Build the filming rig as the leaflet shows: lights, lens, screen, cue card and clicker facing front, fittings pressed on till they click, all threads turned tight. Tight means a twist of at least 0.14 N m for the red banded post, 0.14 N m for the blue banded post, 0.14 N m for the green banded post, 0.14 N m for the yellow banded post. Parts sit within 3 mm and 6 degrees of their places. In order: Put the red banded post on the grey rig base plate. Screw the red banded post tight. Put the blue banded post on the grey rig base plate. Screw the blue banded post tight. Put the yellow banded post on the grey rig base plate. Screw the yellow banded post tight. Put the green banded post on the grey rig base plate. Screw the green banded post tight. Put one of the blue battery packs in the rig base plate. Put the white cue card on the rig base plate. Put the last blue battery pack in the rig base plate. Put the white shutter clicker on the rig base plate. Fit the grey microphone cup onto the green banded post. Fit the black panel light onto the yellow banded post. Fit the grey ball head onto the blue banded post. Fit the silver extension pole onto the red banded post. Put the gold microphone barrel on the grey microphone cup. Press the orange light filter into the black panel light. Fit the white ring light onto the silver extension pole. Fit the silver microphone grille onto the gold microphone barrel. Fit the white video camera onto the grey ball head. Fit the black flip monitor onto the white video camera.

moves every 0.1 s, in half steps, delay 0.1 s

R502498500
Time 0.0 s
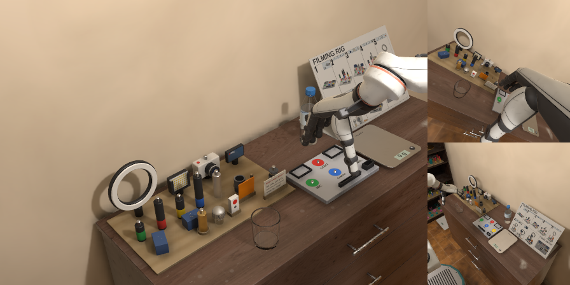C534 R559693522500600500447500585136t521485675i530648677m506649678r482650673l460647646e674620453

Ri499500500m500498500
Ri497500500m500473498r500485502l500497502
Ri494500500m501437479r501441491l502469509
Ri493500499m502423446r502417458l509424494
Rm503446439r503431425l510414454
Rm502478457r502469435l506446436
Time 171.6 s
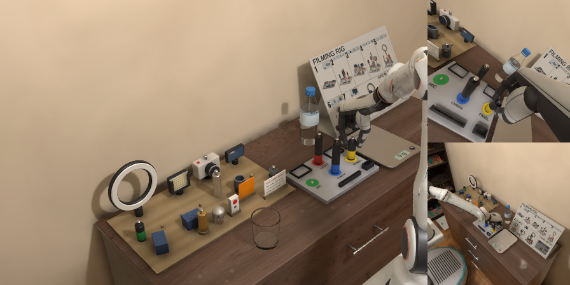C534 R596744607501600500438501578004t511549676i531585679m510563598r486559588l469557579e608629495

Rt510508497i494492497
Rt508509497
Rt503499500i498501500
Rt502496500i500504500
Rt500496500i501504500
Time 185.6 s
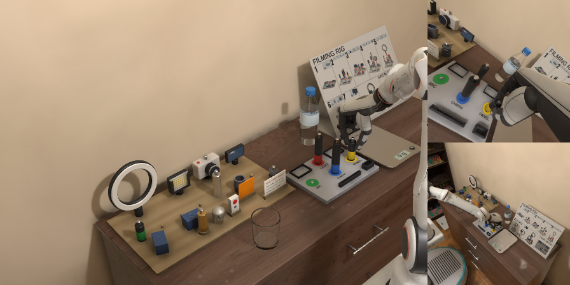C534 R597745607500600499438501578008t521545676i522587678m510563598r486559588l469557579e608630495

Rt499496500i502504500
Rt493499500i508501500
Rt486503500i513497500
Rt484508500i515493500
Rt489509499i510492499
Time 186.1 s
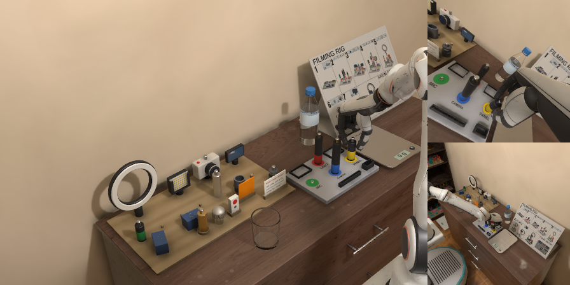C534 R596745607501600499438501578012t514543677i530590678m510563598r486559588l469557579e608629495

Rt497509499i503492499
Rt505509499i497491498
Rt507509499i494491498
Rt508505500i495493499
Ri496494498
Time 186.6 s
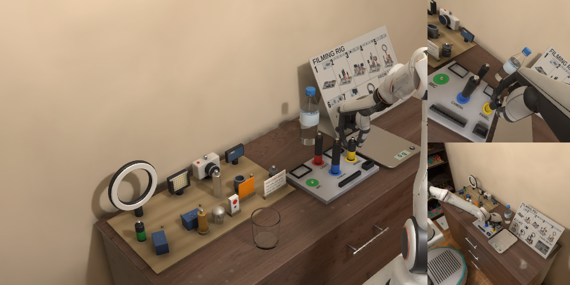C534 R596745607500600499438501578000t506553676i538581678m510563598r486559588l469557579e608629495

Rt509504499i495495497
Rt510504499i494495497
Rt511504498i493495497
Rt511504498i493494497
Rt511506498i493493498
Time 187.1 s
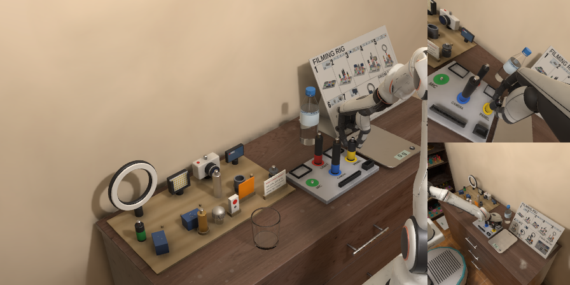C534 R596745607500600499438501578003t511550676i532585678m510563598r486559588l469557579e608629495

Rt510507498i494492498
Rt508509498
Rt503499499i498500499
Rt502496499i499503499
Ri500504499
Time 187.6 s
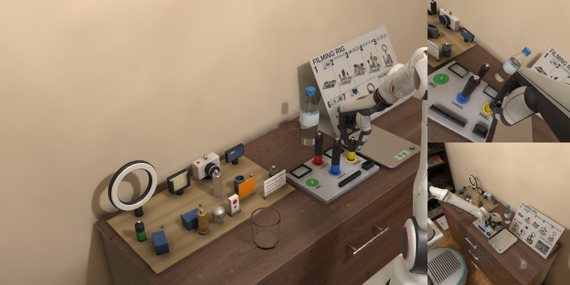C534 R596745607500600499438501578009t520545677i522588678m510563598r486559588l469557579e608629495

Rt496498500i505502500
Rt489501500i511499500
Rt484506500i515494500
Rt486508500i513492500
Rt494509500i506492500
